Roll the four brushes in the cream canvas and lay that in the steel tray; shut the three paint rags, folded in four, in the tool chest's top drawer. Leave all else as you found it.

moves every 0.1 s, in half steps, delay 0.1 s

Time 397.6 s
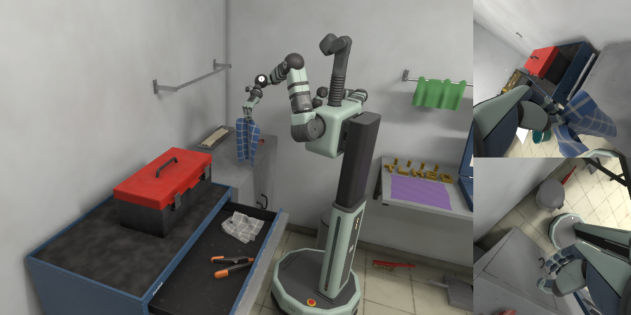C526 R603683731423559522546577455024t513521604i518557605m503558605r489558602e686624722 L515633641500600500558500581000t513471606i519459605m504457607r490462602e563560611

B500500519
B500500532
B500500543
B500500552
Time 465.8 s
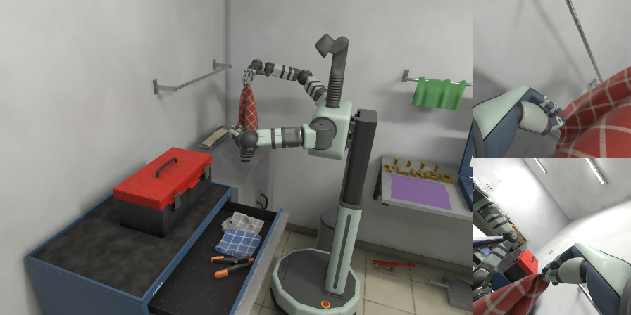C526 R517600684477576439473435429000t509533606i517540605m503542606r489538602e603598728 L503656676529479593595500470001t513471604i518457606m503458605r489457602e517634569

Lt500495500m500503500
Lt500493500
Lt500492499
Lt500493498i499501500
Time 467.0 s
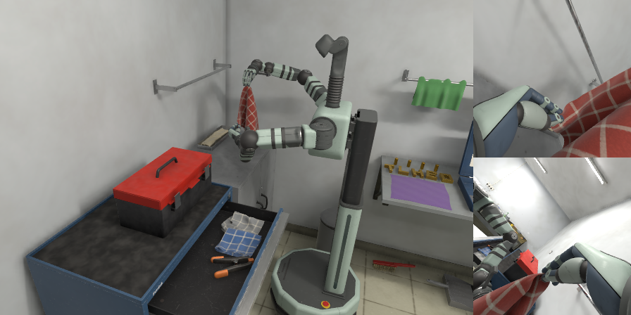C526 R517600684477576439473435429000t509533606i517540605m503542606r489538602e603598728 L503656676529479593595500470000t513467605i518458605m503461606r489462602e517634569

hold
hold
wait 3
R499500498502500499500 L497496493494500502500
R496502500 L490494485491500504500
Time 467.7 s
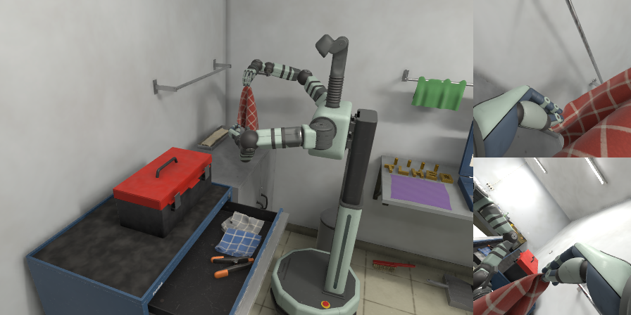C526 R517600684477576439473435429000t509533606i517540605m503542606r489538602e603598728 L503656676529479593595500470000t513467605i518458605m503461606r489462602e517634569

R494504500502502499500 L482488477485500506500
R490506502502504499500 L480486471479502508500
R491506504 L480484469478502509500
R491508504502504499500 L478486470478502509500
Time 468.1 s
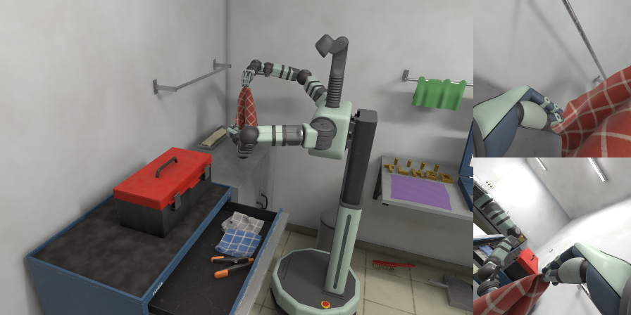C526 R515601685477577441471436428000t509533606i517540605m503542606r489538602e601598727 L499655672530491595595500470000t513467605i518458605m503461606r489462602e516626564

R490508506502504499500 L478486470478500509500
R490508506503504501500 L478484470478500509500
R490510506503504501500 L477484468478502509500
R490508508502504499500 L477482468478502509500
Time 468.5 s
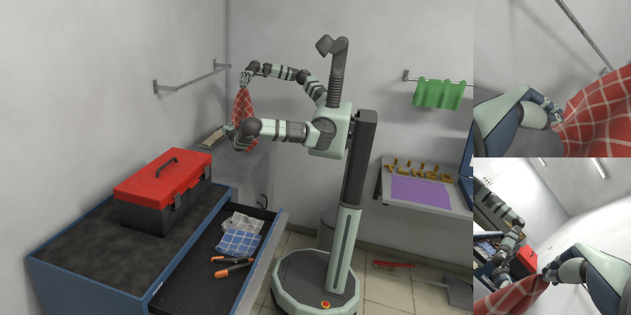C526 R511604687475578443469437428000t509533606i517540605m503542606r489538602e600598726 L494652665531511594595501469000t513467605i518458605m503461606r489462602e518611555

R490510508500504500500 L480482469478502509500
R490514506500504500500 L480480469478502509500
R490516508502504499500 L478478470478502509500
R490516508502504499500 L478476470478500509500e516462481
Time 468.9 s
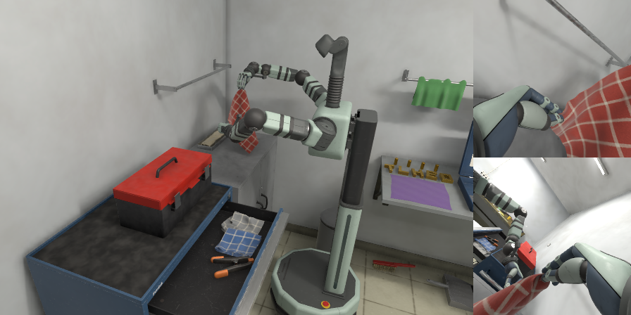C526 R509606689474578443467438429000t509533606i517540605m503542606r489538602e599599726 L489650659531527591595501468000t513467605i518458605m503461606r489462602e520603552

R490516506502504499500 L480476469478500509500e516464485
R487516505 L482474470478502509500
R487518505502504499500 L481474473478502509500
R487520505502504499500 L482474475478502509500
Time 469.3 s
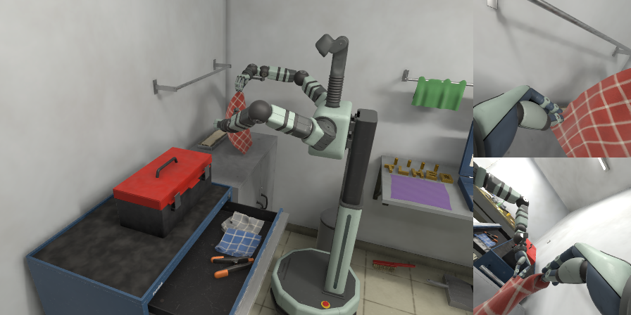C526 R506610691473579445465439429000t509533606i517540605m503542606r489538602e597599726 L484645653529543585594501467000t513467605i518458605m503461606r489462602e524594548

R486520503502504499500 L482474475478500509500
R485520501502504499500 L482472477478500509500
R485520501502504499500 L482472477477502507500
R487520499 L483472479477502507500
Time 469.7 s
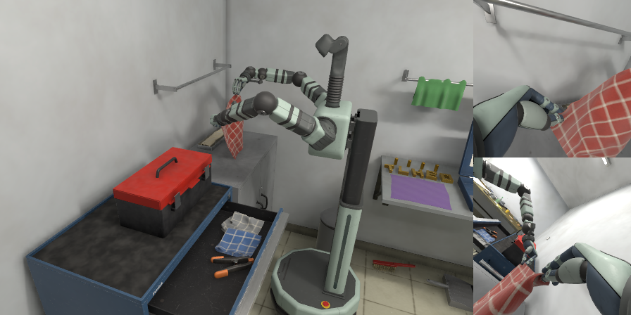C526 R502614692472580447462440430000t509533606i517540605m503542606r489538602e594601725 L480640647527559576594502466000t513467605i518458606m503461606r489462602e529585548

R486520497502504499500 L486474482478502509500
R484520498 L485474482478500509500
R483520496502504499500 L485472484478500509500
R483520494502504499500 L485472484478502509500
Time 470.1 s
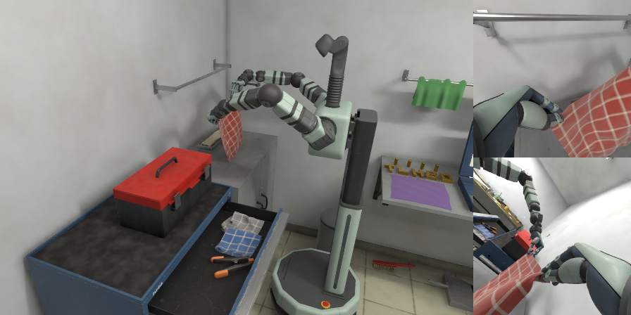C526 R498619693471581448460441430000t509533606i517540605m503542606r489538602e592602724 L476635643524572565594501465000t513467605i518458606m503461606r489462602e534578552

R483518494503504501500 L485476484478502509500
R483518494503504501500 L486476486478502509500
R483516494500504500500 L486476486478502509500
R484516491500504500500 L488480485479500508500
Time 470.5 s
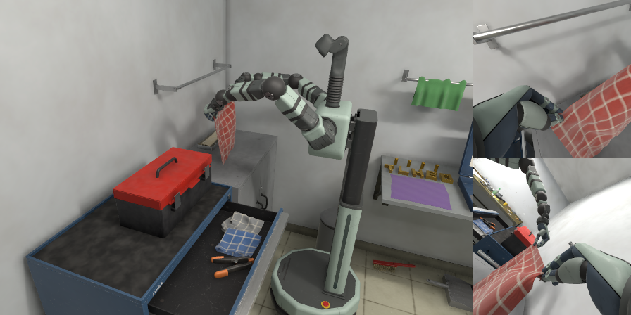C526 R493624692470582450458442430000t509533606i517540605m503543606r489538602e588604722 L472630639519585550593500463000t513466605i518458606m503461606r489462602e538572559

R486514492502504499500 L492482490483500506500
R492508495 L495486491487500505500
L497492493493500503500
hold
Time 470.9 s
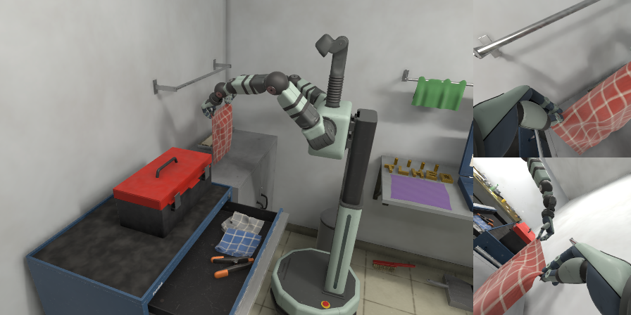C526 R490627691469582451456443431000t509533606i517540605m503543606r489538602e586605721 L469627637516591539593500463000t513466605i518458606m503461606r489462602e541570563

R503498497
hold
hold
hold
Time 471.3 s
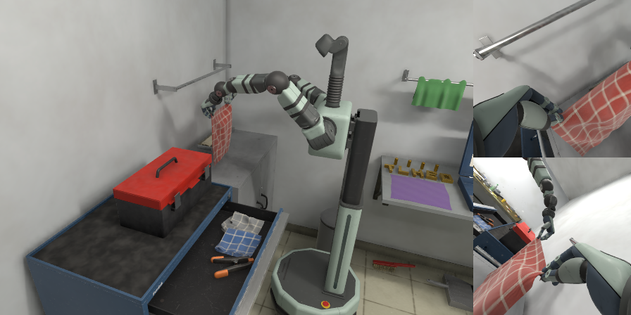C526 R490627691469582451456443431000t509533606i517540605m503543606r489538602e586605721 L469627637516591539593500463000t513466605i518458606m503461606r489462602e541570563

hold
hold
R504500499
R504506499 L503506497
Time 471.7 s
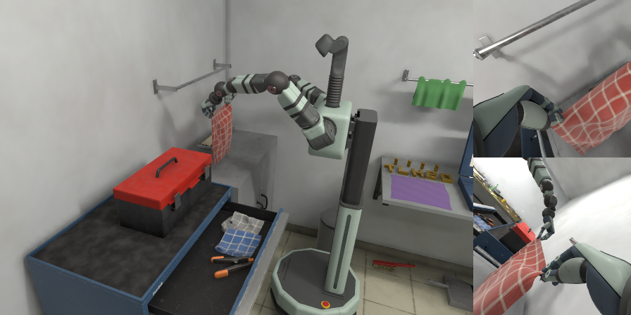C526 R490627691469582451456443431000t509533606i517540605m503543606r489538602e586605721 L469627637516591539593500463000t513466605i518458606m503461606r489462602e541570563

R504512499 L503514497
R505520496 L503522497
R505526496 L505526496
R507528497 L509528495
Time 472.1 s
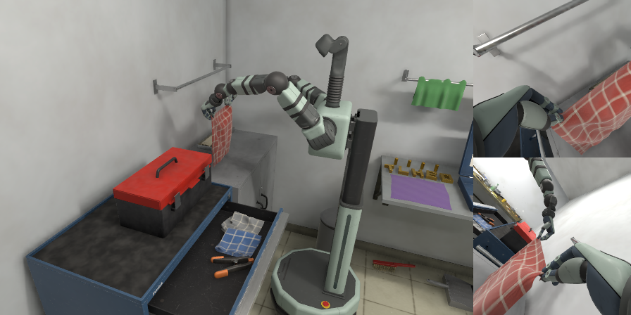C526 R490630690469582451456443431000t509533606i517540605m503543606r489538602e586606722 L469630637516591539593500463000t513466605i518458606m503461606r489462602e540571563

R511528496 L510530494
R517528494 L514528492
R521528492 L520528490
R524526491 L524526489
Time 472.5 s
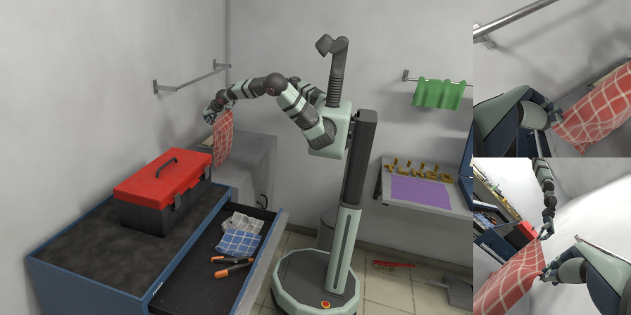C526 R492636690469582451456443431000t509533606i517540605m503543606r489538602e588608723 L471636637516591539593500463000t513466605i518458606m503461606r489462602e539571562

R526526490 L524526489
R528524489 L525524488499500498500
R529524487 L529524487499500496500
R530524488e520514514 L529524487499500496500
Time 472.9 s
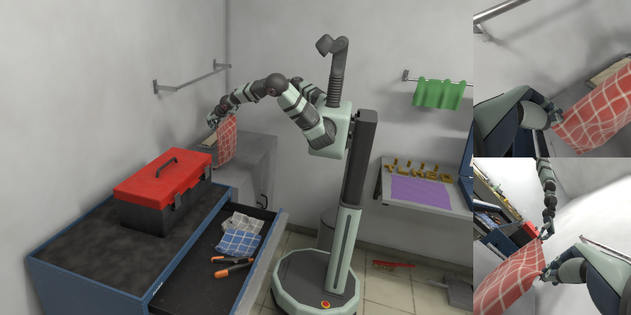C526 R497642688469582451456443431000t509533606i517540605m503543606r489538602e592608726 L476642635516591539593499463000t513466605i518458606m503461606r489462602e539571559

R530524488e520512512 L529524487499500496500
R532524488e521510511 L530524488499500496500
R532522488e519508510 L529524487499500496500
R530524488e518506508 L531524486499500496500
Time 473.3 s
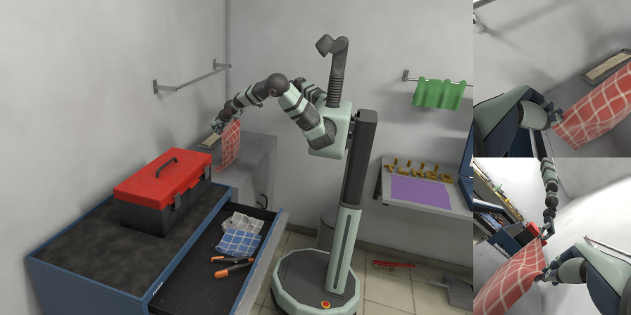C526 R503648686469582452456443431000t509533606i517540605m503543606r489538602e597610729 L482648633519591538593496464000t513466605i518458606m503461606r489462602e540571557

R529524487 L531524486499500496500
R529522487 L529524487499500496500
R530524488 L529524487499500496500
R530524488 L527524487499500496500
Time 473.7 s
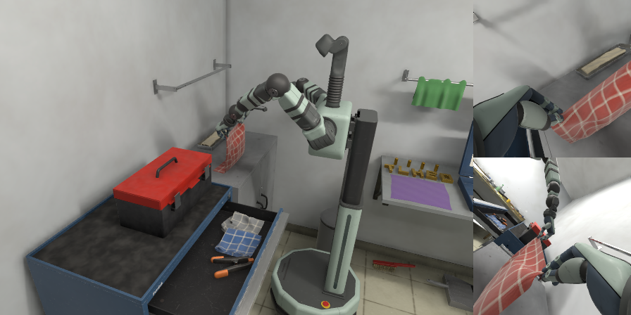C526 R509654683469582452456443431000t509533606i517540605m503543606r489538602e602611731 L488653630521590537593493464000t513466605i518458606m503461606r489462602e540571555

R530522488 L527522487499500496500
R530520488 L527522487499500496500
R528520489 L527520487499502496500
R527520487 L527520487499502496500
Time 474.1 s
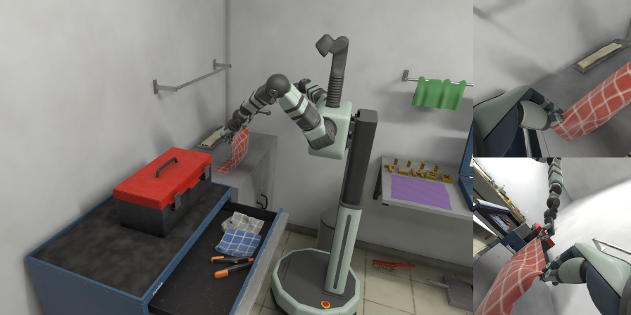C526 R516659681469582452456443431000t509533606i517540605m503543606r489538602e607613733 L495659628524590536593490464000t513466605i518458606m503461606r489462602e540571554

R527520487 L527522487499500496500
R528522489 L527522487499500496500
R528520489 L527520487499500496500
R528520489 L527520487499500496500
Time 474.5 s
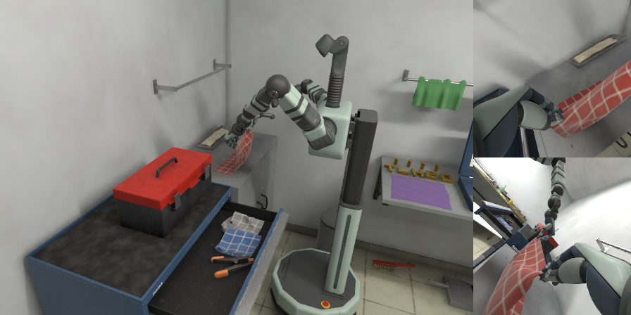C526 R521664679469582452456443431000t509533606i517540605m503543606r489538602e609614734 L500663626526590535592487463000t513466605i518458606m503461606r489462602e540571553

R528520489 L527520487499500496500
R527520487 L527522487499500496500
R527520487 L525520488499500496500
R522516491 L522516489
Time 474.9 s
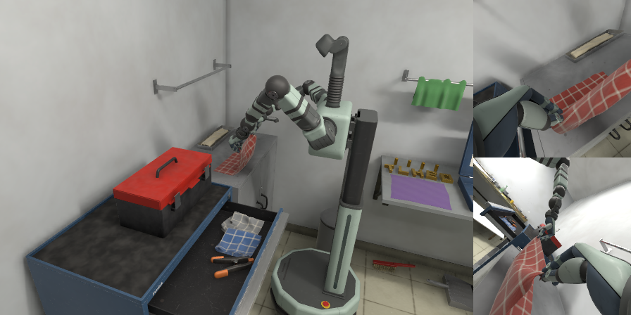C526 R527668677469582452456443431000t509533606i517540605m503543606r489538602e613615735 L506668624529589534592484464000t513466605i518458606m503461606r489462602e539572553

R517510494 L516512492
R509506496 L509506495
hold
hold
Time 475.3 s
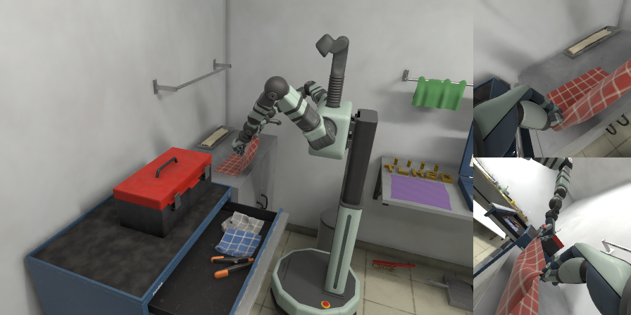C526 R530671676469582452456443431000t509533606i517540605m503543606r489538602e615617735 L509671622530589534592483464000t513466605i518458606m503461606r489462602e539573552

hold
hold
R496498500500502500500 L496498500499500498500
R491500504 L489500504499502496500
R481504507500502500500 L479504508497504497500
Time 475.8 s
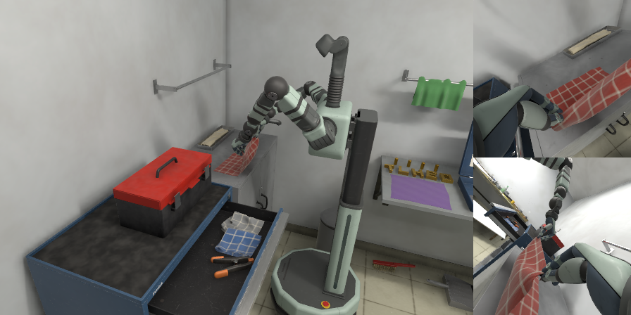C526 R529671676469582452456443431000t509533606i517540605m503543606r489538602e614617735 L508671623531589533591482464000t513466605i518458606m503461606r489462602e538573553

R476506509500502500500 L472506511496504495500
R475508512500502500500 L469506514498502494500
R475506512500504500500 L471506513498502494500
R474506510 L470506512498504494500
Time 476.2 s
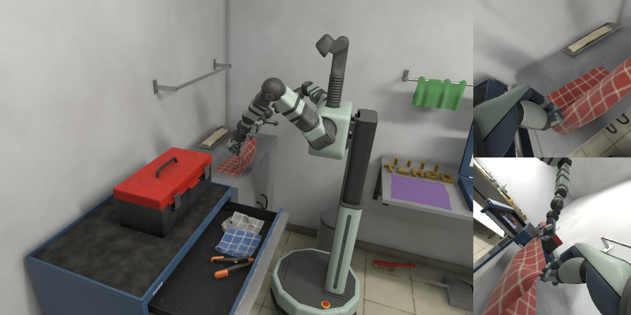C526 R524673679469582452455443432000t509533606i517540605m503543606r489538602e609617734 L502673626535589531590478462000t513466605i518458606m503461606r489462602e535576557

R476508509 L472508511498504494500
R476510511501502502500 L472510511498502494500
R478514511 L472512511498502494500
R478514509 L474516510497500493500
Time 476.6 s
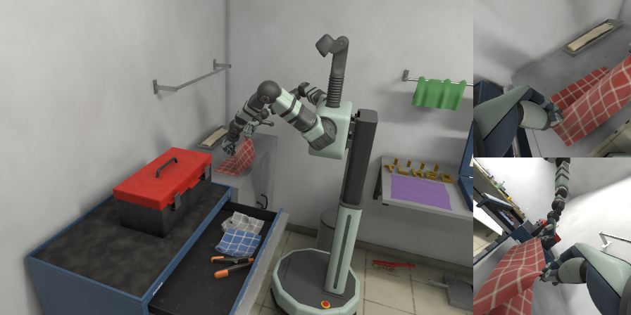C526 R519675681468582452454442432000t509533606i517540605m503543606r489538602e605618733 L496674628539588528588473460000t513466605i518458606m503461606r489462602e532579560

R478516509 L474518510497500493500
R478516509 L474516510497500493500
R479516508 L476516509498500494500
R482518509 L476518509498500494500
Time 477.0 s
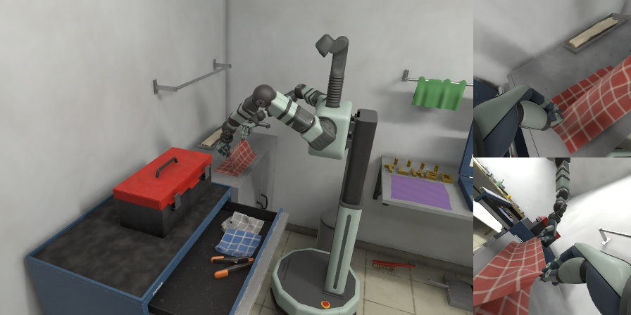C526 R513679683467582452454442433000t509533606i517540605m503543606r489538602e600621732 L490678631544586526586467461000t513466605i518458606m503461606r489462602e528584565

R482516509 L478518509495500493500
R483516506502500499500 L479518508495500493500
R487518505 L481520505498500494500
R487520505504500499500 L482522505498500494500
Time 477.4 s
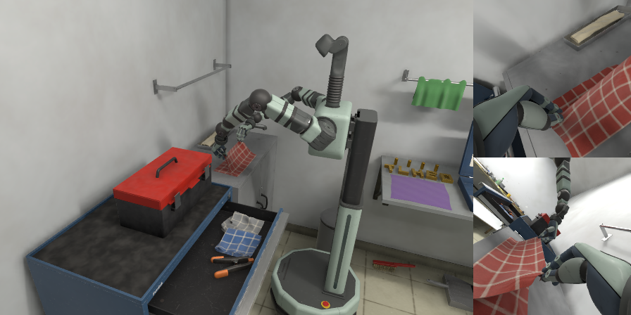C526 R509683685468582453454443432000t509533606i517540605m503543606r489538602e595624730 L485682633549584524584462462000t513466605i518458606m503461606r489462602e525590570

R488520502 L485520506498500494500
R491520504503502497500 L487520505498500494500
R491520504 L487522505498500494500
R489518504504500499500 L487522505496500495500
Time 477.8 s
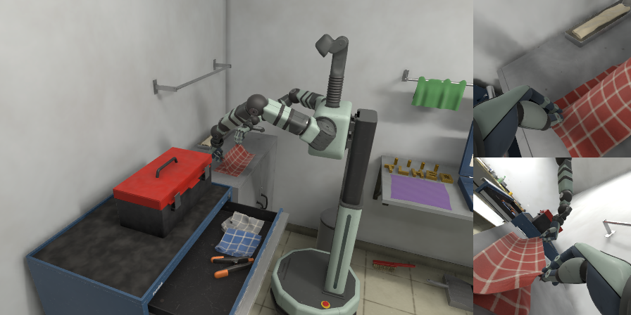C526 R505688687469584455452445431000t509533606i517540605m503543606r489538602e591628728 L481688635553582522582457462000t513466605i518458606m503461606r489462602e522598575

R491518504 L487520505496498495500
R493516503502500499500 L490516502499498496500
R494510502 L494512500499500498500
R497504499502500499500
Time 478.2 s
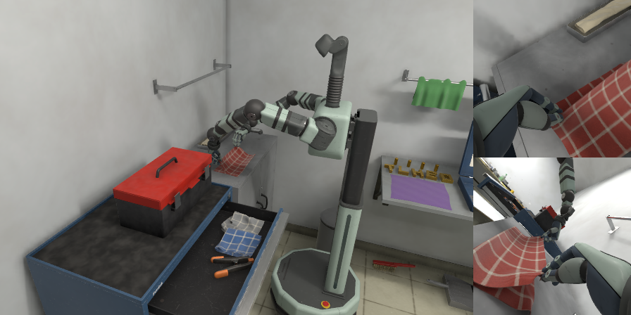C526 R503692688470584456452446431000t509533606i517540605m503543606r489538602e588630726 L478692636556580521581453463000t513466605i518458606m503461606r489462602e521603578

L501500497500500500500
hold
hold
hold
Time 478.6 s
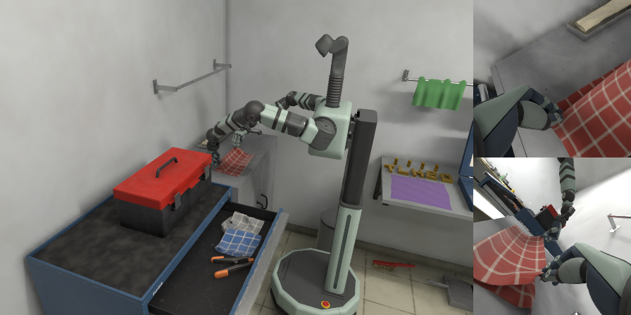C526 R503693688470585456452447430000t509533606i517540605m503543606r489538602e588630726 L478692636556580521580453463000t513466605i518458606m503461606r489462602e521604578

hold
R501496497
hold
R503496497
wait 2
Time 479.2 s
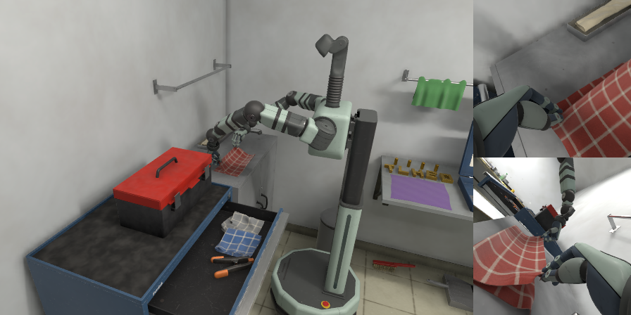C526 R503692688470585456452447430000t509533606i517540605m503543606r489538602e588630726 L478692636556580521580453463000t513466605i518458606m503461606r489462602e521604578

R502502499 L502502499
R502506499 L500508500499500498500
R500512500502500499500 L500514500
R498516501 L498516501499500498500
R499518498502500499500 L498516501
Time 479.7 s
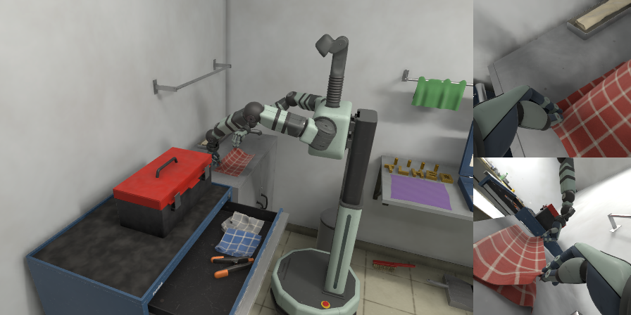C526 R503694688470585457452447430000t509533606i517540605m503543606r489538602e587631725 L478694637557580520580452464000t513466605i518458606m503461606r489462602e520606579

R500518500504500499500 L498518501499500498500
R500518500 L499518503
R500516500 L501518502499500498500
R502514499501500497500 L500514500499500498500
